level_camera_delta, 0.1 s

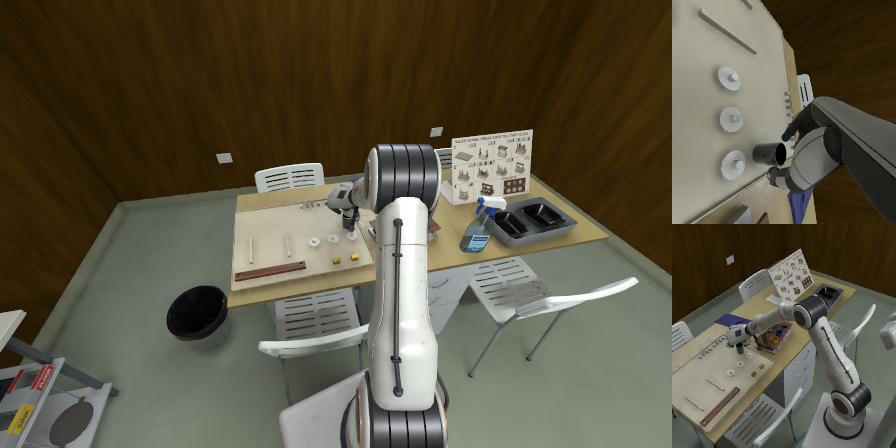R 44 719 811, 26 87 41, -84 0 54, 36, tips 21 27 177, 21 107 178, 9 62 105, -14 57 94, -30 55 85. Base. Head -24 43. Camera 794, 0 69 72, 100 0 0

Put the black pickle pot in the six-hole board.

R500505499500500500494t500504500i500495500m500500500r500500500l500500500 B500500500 E500500
